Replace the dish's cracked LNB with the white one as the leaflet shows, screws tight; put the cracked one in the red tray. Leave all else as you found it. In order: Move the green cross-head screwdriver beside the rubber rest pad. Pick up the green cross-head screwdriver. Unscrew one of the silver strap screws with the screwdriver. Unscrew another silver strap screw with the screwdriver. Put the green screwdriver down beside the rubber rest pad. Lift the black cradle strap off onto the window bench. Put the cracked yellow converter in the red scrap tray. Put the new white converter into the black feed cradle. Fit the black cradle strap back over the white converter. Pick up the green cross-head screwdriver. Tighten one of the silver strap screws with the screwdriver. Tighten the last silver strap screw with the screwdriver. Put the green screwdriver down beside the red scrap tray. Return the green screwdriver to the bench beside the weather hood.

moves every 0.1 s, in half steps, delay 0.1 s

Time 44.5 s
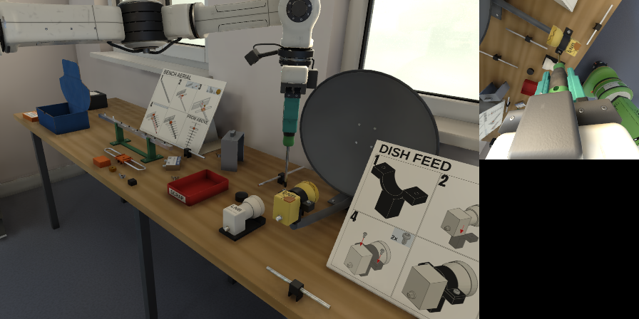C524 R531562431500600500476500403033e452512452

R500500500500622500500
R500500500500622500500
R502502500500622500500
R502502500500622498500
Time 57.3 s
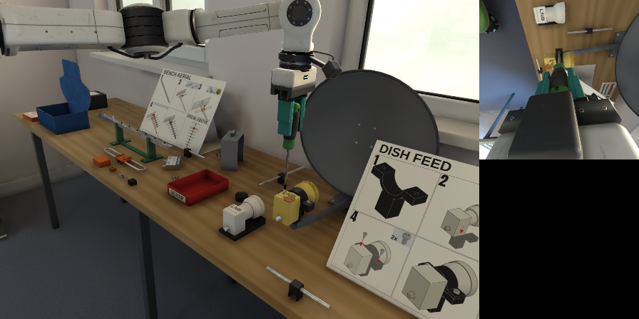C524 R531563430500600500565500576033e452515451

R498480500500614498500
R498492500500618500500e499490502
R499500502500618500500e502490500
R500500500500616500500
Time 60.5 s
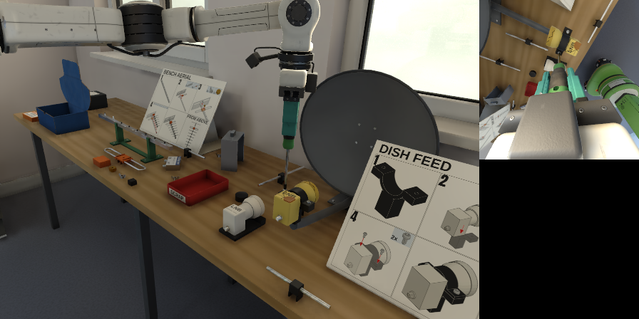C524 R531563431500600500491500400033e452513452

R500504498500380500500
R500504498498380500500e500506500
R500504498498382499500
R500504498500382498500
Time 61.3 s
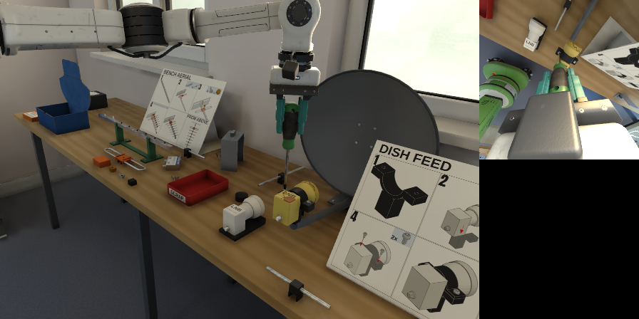C524 R531563430500600500600500495033e452514451

R502504500500380498500
R502504500500388498500
R502504500500428498500e499502502
hold
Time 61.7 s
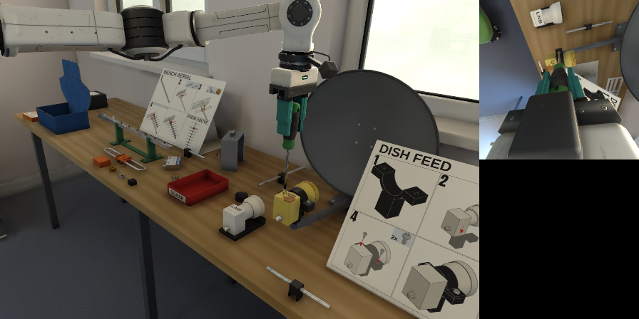C524 R531563430500600500566500575033e453516451

hold
R500504500500498498500
hold
hold
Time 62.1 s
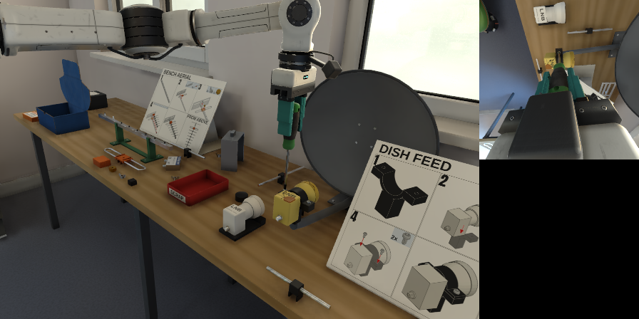C524 R531563430500600500562500579033e452515451

R500490500
R500476500500504500500
R500472500500528500500
R500480500500556500500
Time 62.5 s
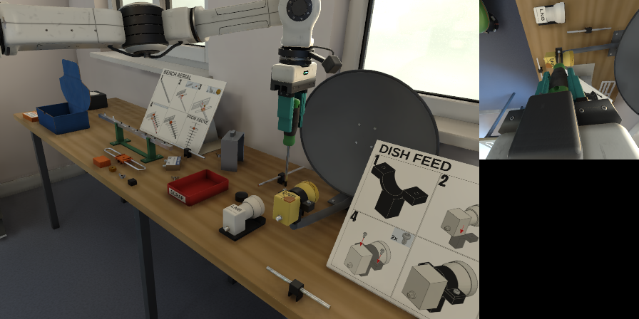C524 R531560430500600500564500576033e452514451

R498484500500582500500
R498482500500600500500
R501482498500610500500
R505484497500616500500
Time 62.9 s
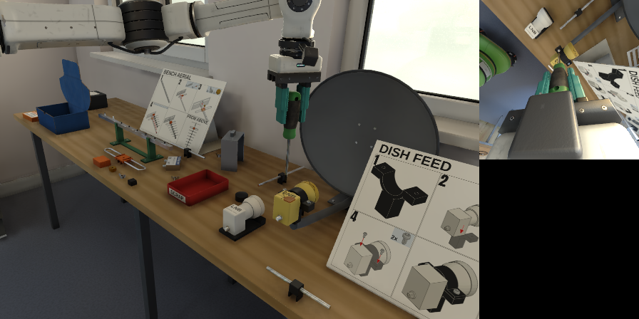C524 R531557430500600500597500523033e452512451

R506488492500618500500
R510492489502618500500e507480486
R515496486502618500500e508478482
R517496486500618500500e513486476
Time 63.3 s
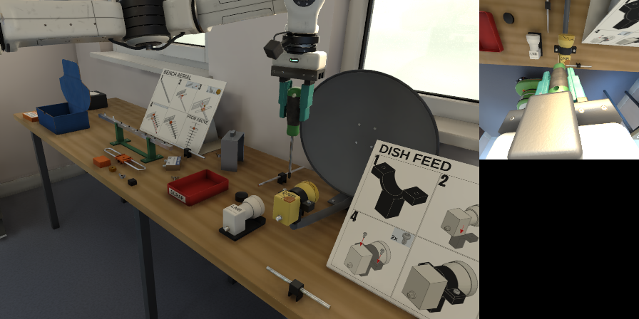C524 R533555429500600501581500441033e454510449

R517500484500618500500e513492476
R519498483500618498500
R519498483500618500500
R519498483500618500500
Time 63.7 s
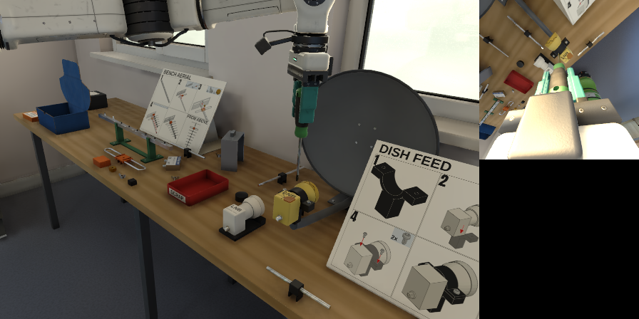C524 R537555425500600500507500400033e457507444

R519498483501616498500
R519498483501616498500
R519500483500616500500
R517502486500616500500
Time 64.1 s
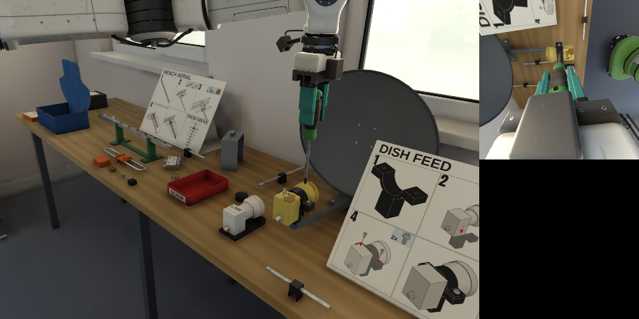C524 R541555422500600500429500429033e460507437

R512506489502616500500
R508508490501616498500e507496488
R505512495500616500500e500498492
R501514498500618500500
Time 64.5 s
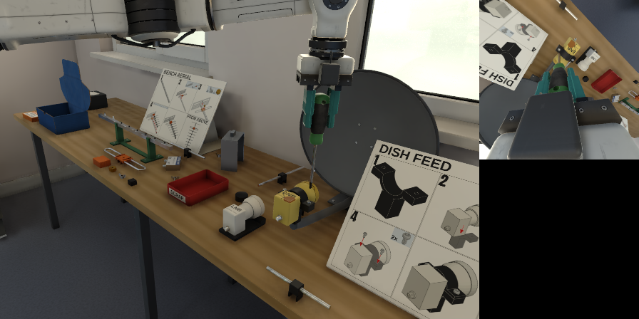C524 R543556419500600500400500506033e462506431

R501518498500620500500
R500520498500616500500
R500518498500604500500
R500516498500590498500
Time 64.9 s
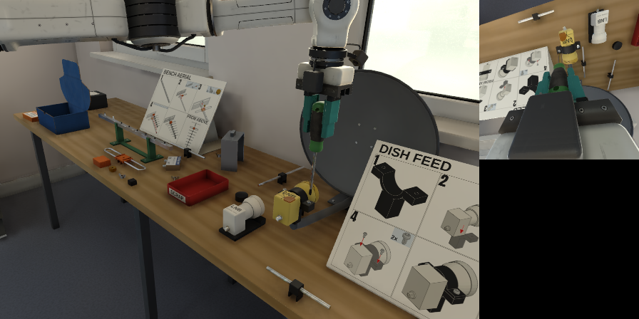C524 R544561419500600500439500579033e462508431

R500512500500566498500
R498508500500542500500
R500502500500522500500
R500500500
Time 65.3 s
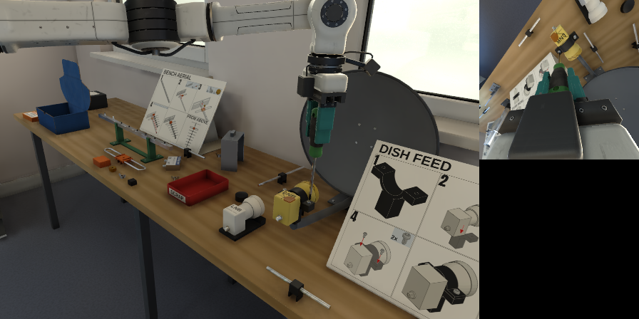C524 R544563419500600500478500598033e462510432

hold
hold
R500506498
R498512499500492502500
R498510500500450502500
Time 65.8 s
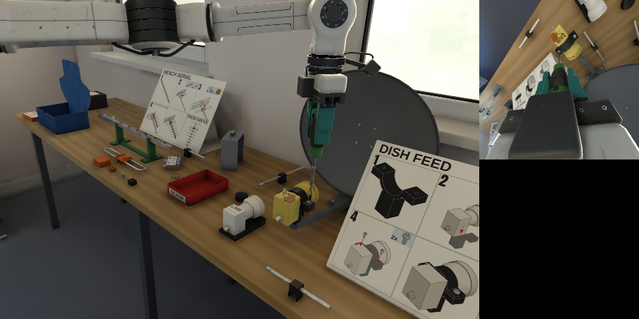C524 R544564419501600500479500598033e462511432

R499510502499406502500
R499510502499384502500
R498510500500380502500
R498510500500378502500
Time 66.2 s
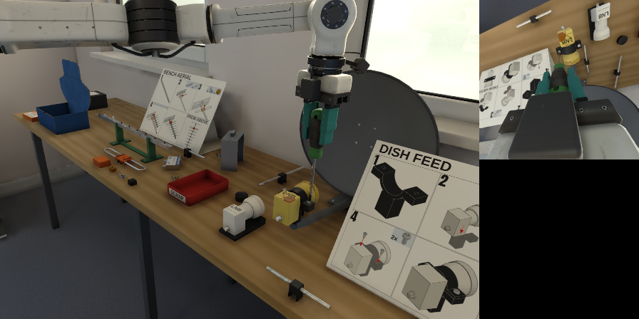C524 R544564419500600500431500572033e462511432

R498510500498378500500
R498510500498378500500
R498510500498380500500
R500510498498380500500
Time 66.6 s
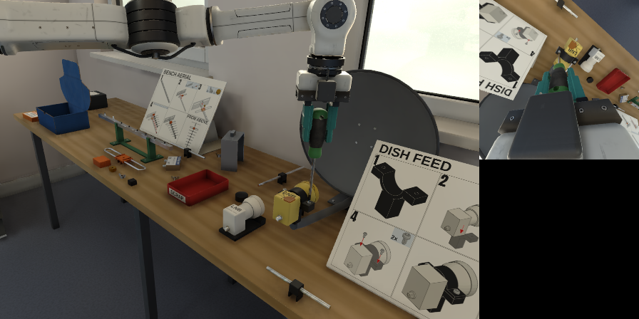C524 R543564420500600500400500492033e462512432

R500510498500378500500
R498504500500378502500
R498504500500380500500
R498504500500380500500e500486508
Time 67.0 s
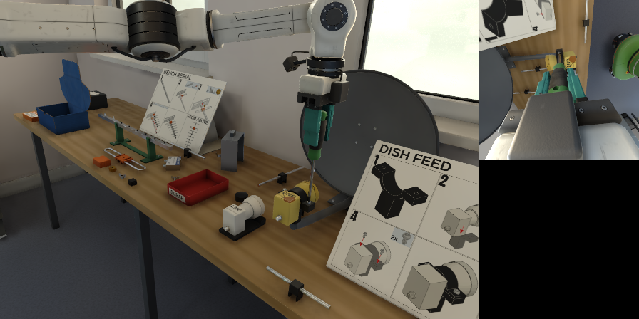C524 R543564419500600500443500418033e462514432

R498504499500378500500
R498504500500378502500
R498504499500380502500
R498504499499380502500
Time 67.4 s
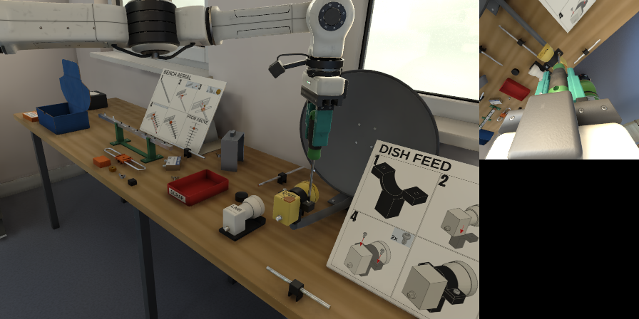C524 R543564419500600500527500404033e462512433

R498504499498380500500
R498504499498380500500
R500504498498380500500
R500504498498380500500
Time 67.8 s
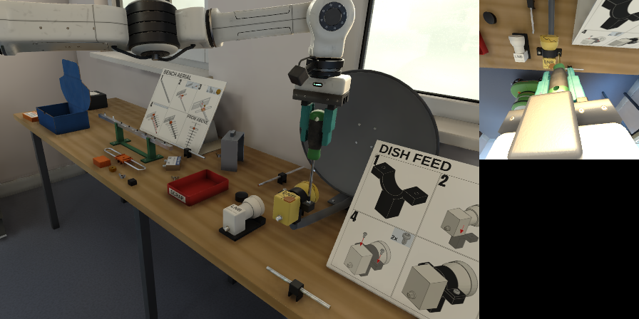C524 R543564419500600501591500460033e462513433

R501504496498380500500
R501504498498380500500
R501504498500380500500
R501504498500380498500
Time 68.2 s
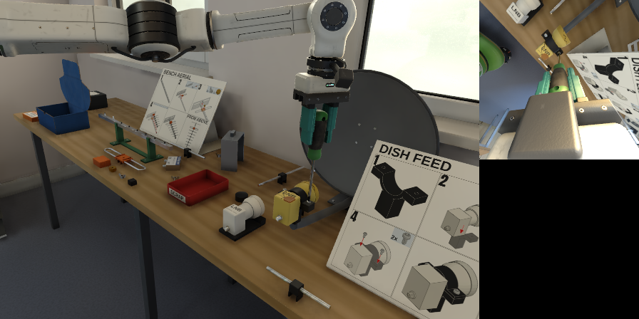C524 R543564419499600500589501545033e462514431

R501504498500388498500
R502504500500430500500e501486504
R502504500500474500500
hold
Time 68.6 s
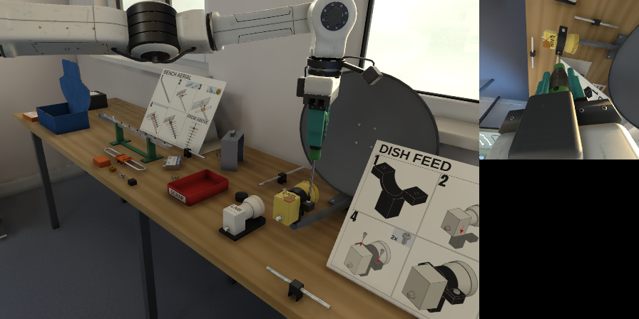C524 R543564419500600500536500593033e462513431

hold
R498490500500550500500
R498480500500600498500e499482504
R498480500500622498500
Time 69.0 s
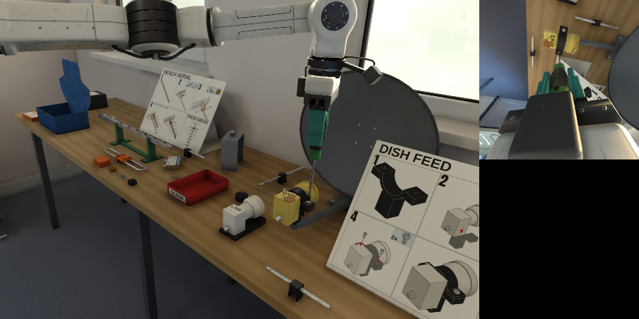C524 R543564419500600500546500589033e462512431

R498490500500622500500
R498498500500622500500
R498500500500622500500
R498500500500620500500
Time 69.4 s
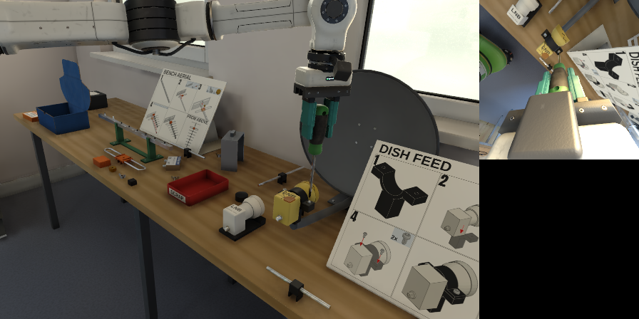C524 R543562419500600500598500520033e462510432

R500500500500620500500
R500502500500622500500
R500500502500622500500
R500500502500622498500
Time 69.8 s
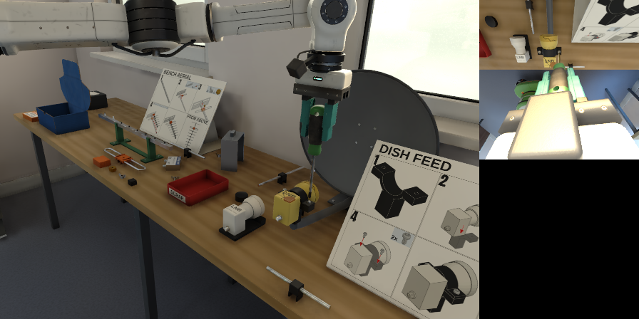C524 R543562419499600500577500436033e462511432

R500500500500622498500
R500500500502622500500
R500500500502622500500
R500500502500622500500
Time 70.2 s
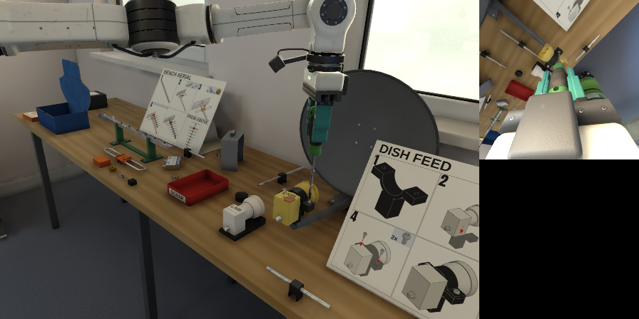C524 R543562419500600500498500400033e462512432

R500500502500622500500
R501500498500622500500
R501500498500624500500
R502502500500622500500
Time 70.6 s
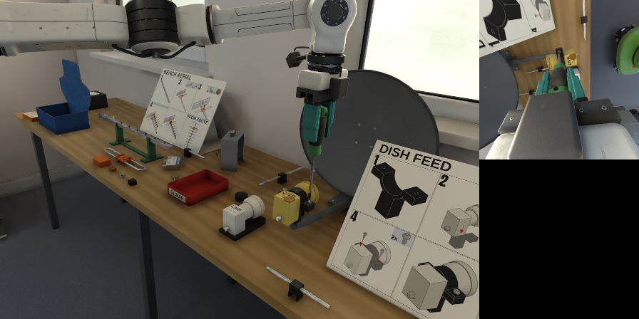C524 R543562419500600500421500439033e462512432

R500502500500622498500
R500508498500622498500
R500514498500606500500
R500510498500522500500
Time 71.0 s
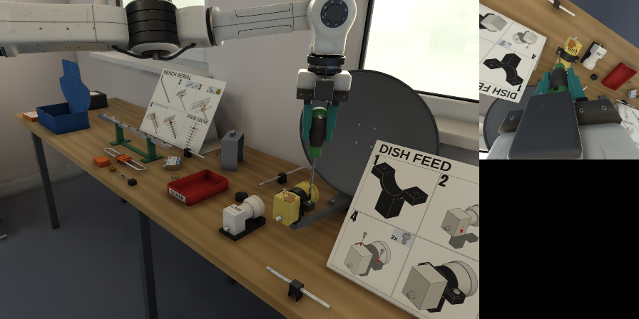C524 R543563419500600500401500514033e462513432

R500504500500432500500
R500504502500388500500
R500504500500378500500
R498504500500376500500
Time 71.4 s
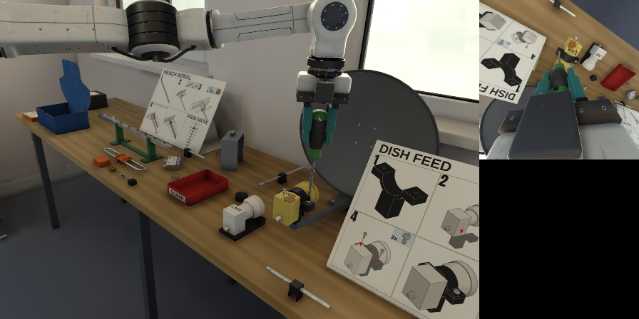C524 R543564419500600500400500501033e462514431

R498504500500374498500
R498504500500374500500
R500504500498374500500
R500504500500376500500e499482506
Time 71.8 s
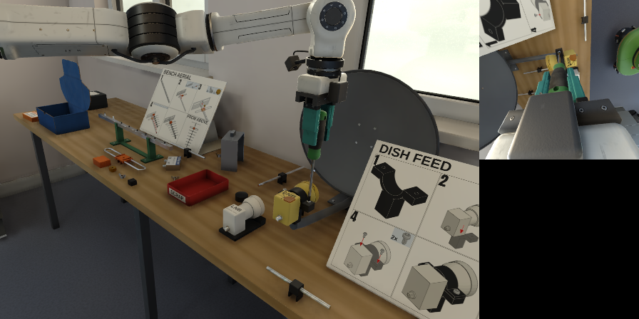C524 R543564419500600501437500422033e462515432

R500504500500376500500
R498504500500374500500
R498504499500376500500
R498504500500376500500
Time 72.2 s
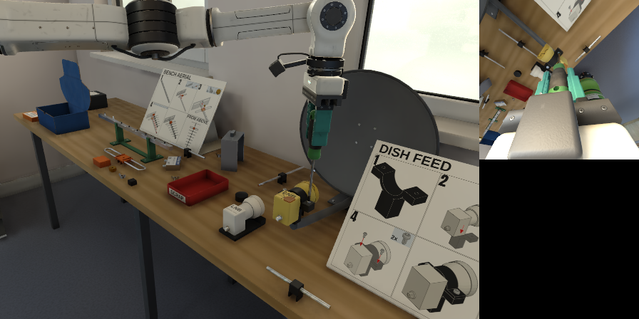C524 R543564419500600500522500402033e462513432

R500504500498376500500
R500504498500374500500
R500504498500374500500
R500504500500376500500e501486504
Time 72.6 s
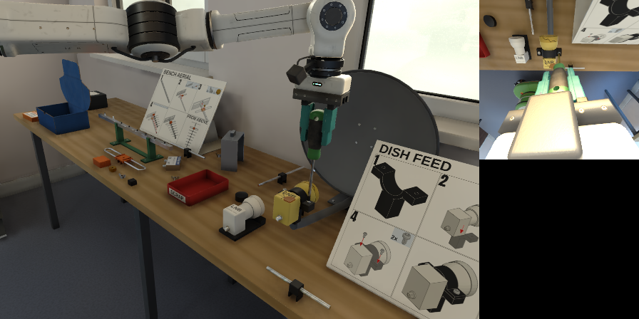C524 R543564419500600501590500456033e462514432

R500504500498376500500
R500504502500376500500
R502504500500376500500
R502504500500376500500
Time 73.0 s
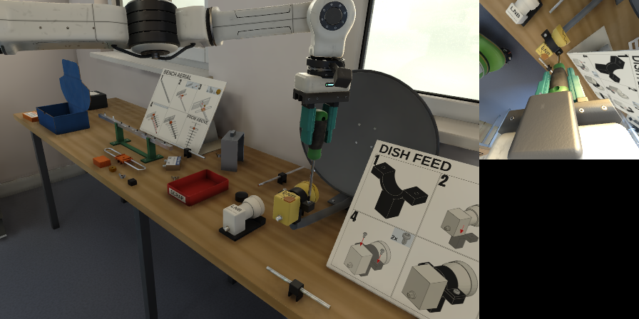C524 R543564419500600500590500543033e462512432

R502502500500392500500
R500490500500476500500
R498478499500566498500
R498480500500610498500
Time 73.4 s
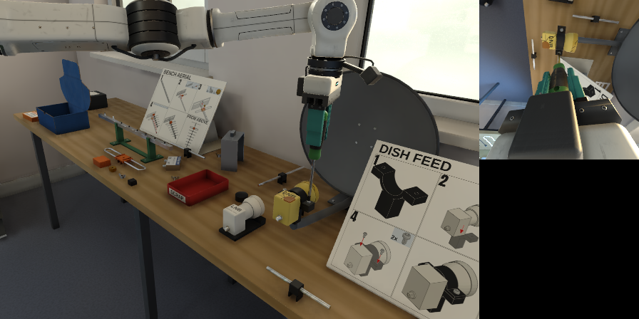C524 R543564419500600500550500587033e462513431

R498492500500620500500
R498500500500622500500
R498500500500622500500
R499500502500622500500
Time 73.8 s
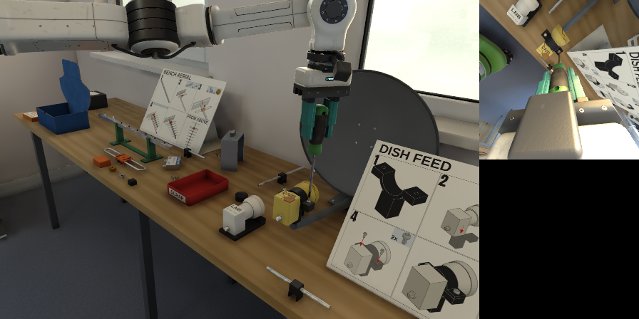C524 R543562419500600500598500520032e462512432

R500500500500622500500
R500500502500622500500
R500500502500622500500
R500500502500622500500
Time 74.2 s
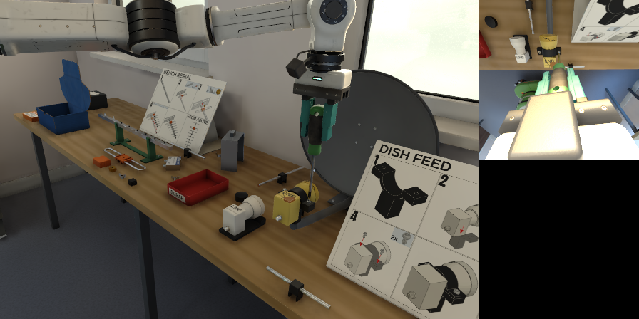C524 R543562419500600500577500436032e462513432

R500500500502622500500
R500500500501622498500
R500500500500622500500
R500500500500622500500
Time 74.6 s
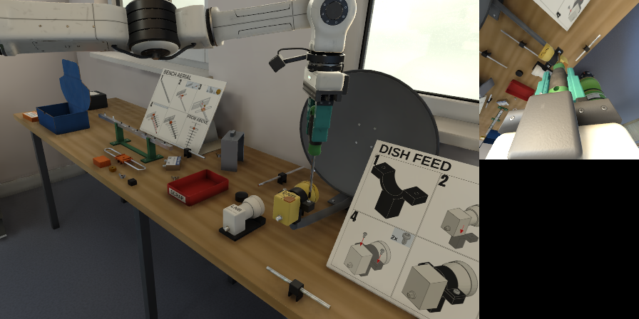C524 R543562419500600500498500400032e462513432

R501500498500622500500
R502500500500622500500
R502500500500622500500
R502500500500622498500
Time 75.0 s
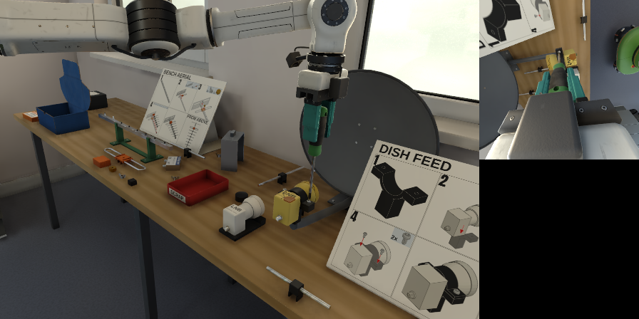C524 R543562419500600500428500431032e462513431

R500502500500622498500
R500508498500622500500
R500514498500614500500
R501512498500572500500
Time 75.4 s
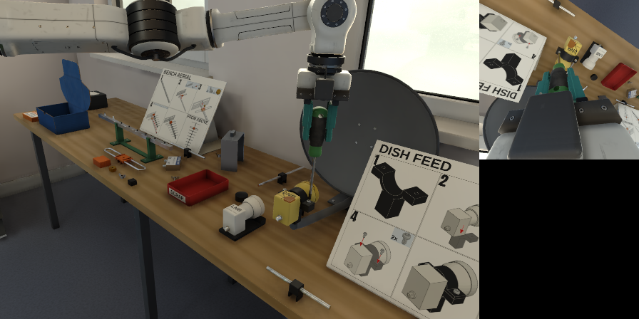C524 R543563419500600500403500524032e462513431

R500506500500528498500
R500504500e499484506
Re499482504
hold
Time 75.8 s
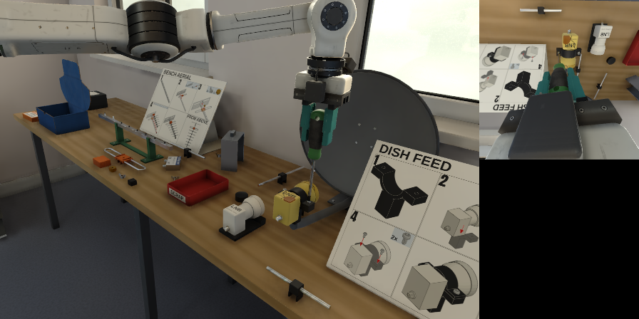C524 R543564419500600500416500554033e462514432

hold
R500504500500450500500
R500504500500400500500
R500504500500378500500
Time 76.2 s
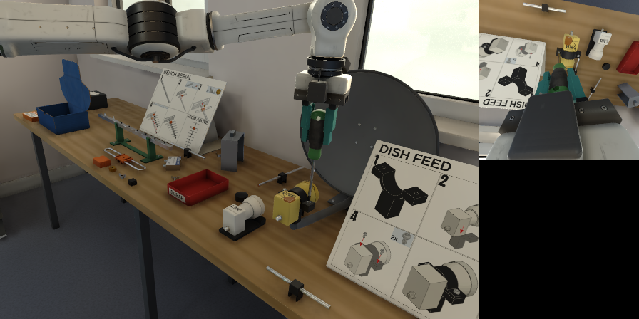C524 R543564419500600500406500534033e462514431

R500504500500374500500
R498504500500374500500
R498504500500376500500
R498504500500376500500e496502507
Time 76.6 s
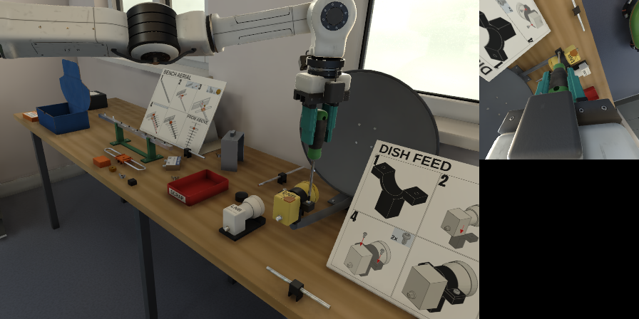C524 R543564419500600500415500447033e462515431

R498504500500374500500
R498504500500374500500
R500504498500376500500
R500504498500376500500
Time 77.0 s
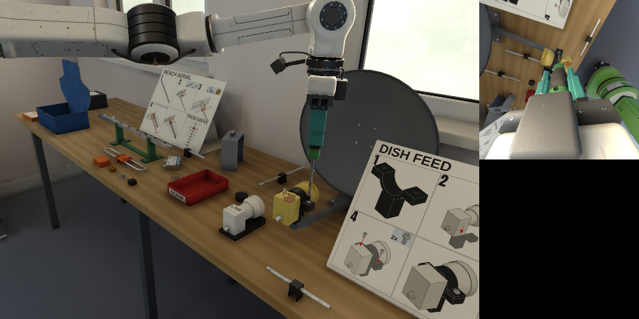C524 R543564419500600500488500401033e462516432

R500504498500374500500
R500504500498374499500
R500504500498376499500e501502504
R500504500500376500500
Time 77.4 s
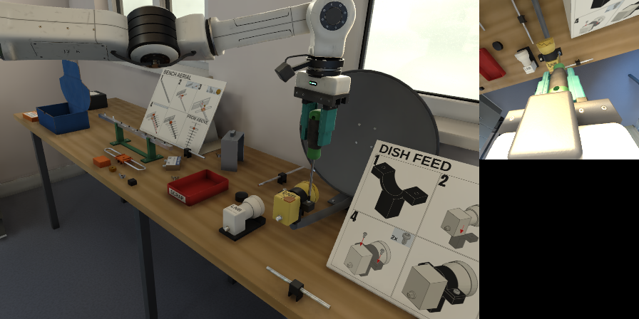C524 R543564419500600500570500429033e462517431

R500504498500374500500
R500504498500374500500
R500504500500376498500
R502504500500376500500
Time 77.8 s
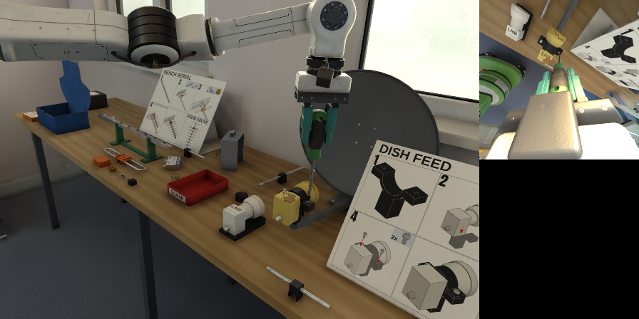C524 R543564419500600501600500500033e462517431

R502504501498374500500
R500504500500374498500
R500502500500392498500e498504507
R500490500500474500500
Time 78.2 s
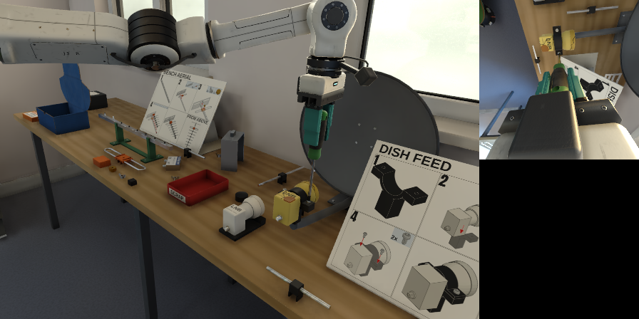C524 R543564419500600501555500584033e462518430

R500478500500564500500
R498480500500612498500
R498492500500622500500
R499500502500622500500
